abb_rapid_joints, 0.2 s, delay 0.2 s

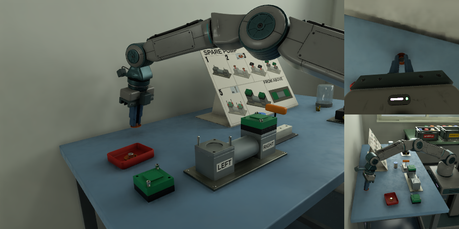R joints -12 60 22 43 -22 64 8, 769 254 46, 25 7 -96, 34 -94 2, 13. Torso joints 430. Base. Camera 44 563 275, 82 -51 -26, -55 -83 -6
MoveAbsJ [-12.3,59.7,21.6,43.4,-22.1,64.3,8.4], vmax, fine, tool0;
g_MoveTo 12.9;
Set_torso [429.9];
Set_base [0.0,0.0,0.0];

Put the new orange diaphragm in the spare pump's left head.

MoveAbsJ [-12.6,59.2,21.6,42.7,-22.0,65.4,8.8], vmax, fine, tool0;
g_MoveTo 0.3;
